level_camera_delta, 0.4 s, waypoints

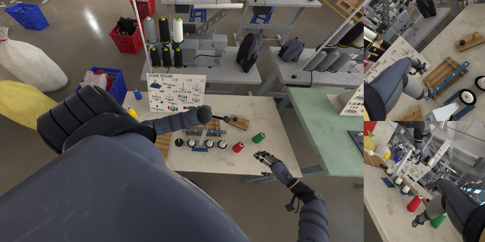R 418 722 145, -34 80 49, -42 -60 68, 96, tips 15 -12 123, 21 106 124, 4 106 125, -13 107 122, -28 104 102. L 137 657 391, 2 100 -1, -25 0 -97, 50, tips 15 -14 124, 24 -80 125, 6 -79 125, -10 -40 66, -21 -39 60. Base. Head 44 60. Camera 889, 0 87 50, 100 0 0

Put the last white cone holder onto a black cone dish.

R500500500t500500500 L354508515500455501499t500501500i500501500m500501500r500500500l499500500 B500500500 E499500
